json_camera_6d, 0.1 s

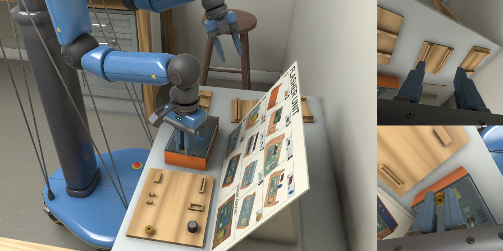R -8 55 943, 0 78 62, -79 -39 48, 16. L 134 -224 1158, 35 86 36, 94 -35 -7, 46. Base. Camera 695, 0 -79 -62
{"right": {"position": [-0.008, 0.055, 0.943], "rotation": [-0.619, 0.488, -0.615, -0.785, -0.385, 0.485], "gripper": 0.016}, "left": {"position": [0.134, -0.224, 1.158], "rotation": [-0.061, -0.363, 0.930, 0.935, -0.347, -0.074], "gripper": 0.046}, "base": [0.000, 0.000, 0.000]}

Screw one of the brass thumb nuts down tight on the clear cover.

{"right": {"position": [-0.008, 0.055, 0.944], "rotation": [-0.912, 0.256, -0.321, -0.411, -0.567, 0.714], "gripper": 0.009}, "left": {"position": [0.134, -0.224, 1.158], "rotation": [-0.061, -0.363, 0.930, 0.935, -0.347, -0.074], "gripper": 0.046}, "base": [0.000, 0.000, 0.000]}
